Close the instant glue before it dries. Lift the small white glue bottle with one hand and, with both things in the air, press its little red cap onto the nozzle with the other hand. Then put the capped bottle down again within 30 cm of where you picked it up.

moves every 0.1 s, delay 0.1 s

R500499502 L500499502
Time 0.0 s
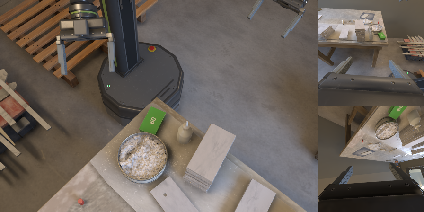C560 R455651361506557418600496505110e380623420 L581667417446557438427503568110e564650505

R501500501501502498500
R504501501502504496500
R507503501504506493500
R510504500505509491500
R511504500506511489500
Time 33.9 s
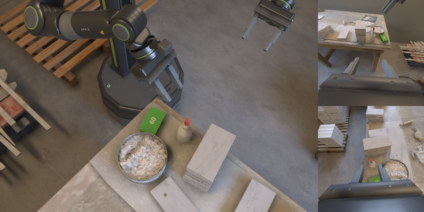C560 R509664355550579465441501420041e420646404 L574678409446552434423501564068e557652502

hold
hold
hold
hold
hold
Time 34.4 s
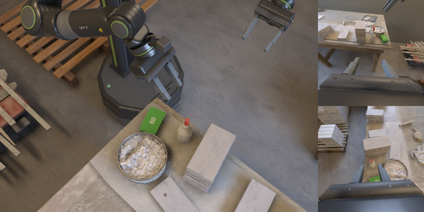C560 R509663355550579465441502419041e419645403 L574678409446552434423501564068e557652502

hold
hold
hold
hold
hold
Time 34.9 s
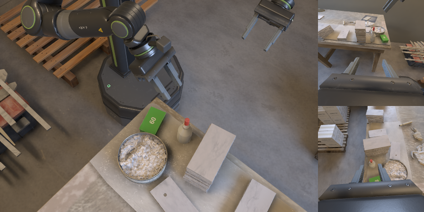C560 R509663355550579465441502419041e419645403 L574678409446552434423501564068e557652502

done
